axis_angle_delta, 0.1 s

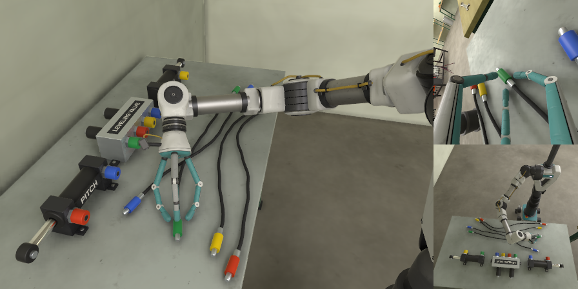R 554 -43 25, -24 72 -65, 21 -62 -76, 39, tips 0 -26 199, 22 13 200, -23 13 200. Base. Camera 340 445 644, 19 -77 -61, -97 -24 0

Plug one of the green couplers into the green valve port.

position: -0.4 1.2 -1.0; rotation: 0.51 -0.49 -0.70 0.1; gripper: 4.0; thumb: 0.0 0.0 0.0; index: 0.0 0.0 0.0; middle: -0.1 0.0 0.0
base: 0.0 0.0 0.0
